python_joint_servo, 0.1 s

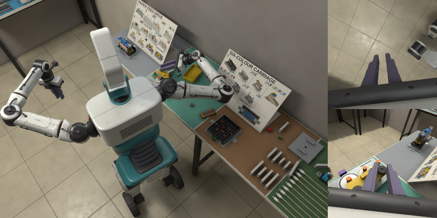R joints 116 125 -115 118 -52 60 -66, 352 -377 904, 57 65 -50, 75 -66 1, 23. L joints 116 49 -108 98 107 -90 2, 470 261 937, 0 0 -100, -69 -72 0, 19. Torso joints 273. Base. Camera -701 169 2150, 51 -26 -82, -52 -85 -6
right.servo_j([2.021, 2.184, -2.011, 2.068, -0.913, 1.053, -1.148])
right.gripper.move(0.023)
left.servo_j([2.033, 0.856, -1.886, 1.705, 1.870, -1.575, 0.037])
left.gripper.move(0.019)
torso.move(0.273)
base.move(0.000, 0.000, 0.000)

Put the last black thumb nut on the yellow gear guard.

right.gripper.move(0.038)
